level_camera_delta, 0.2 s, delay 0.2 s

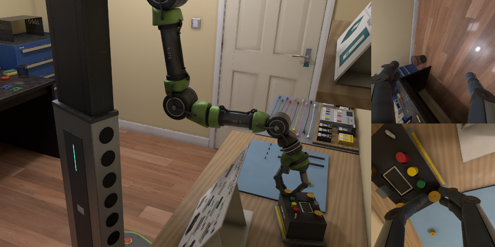R 373 669 968, -1 100 0, -85 0 53, 20, tips 0 -19 146, 12 19 147, -12 19 147. L -614 702 1833, 5 74 67, -11 67 -73, 126, tips 0 75 145, 12 -74 147, -12 -74 147. Base. Camera 1620, 1 41 91, 100 -3 0

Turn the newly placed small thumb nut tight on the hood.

R499503500500540500482t500506497i500495498m500496499 L500500500 B500500500
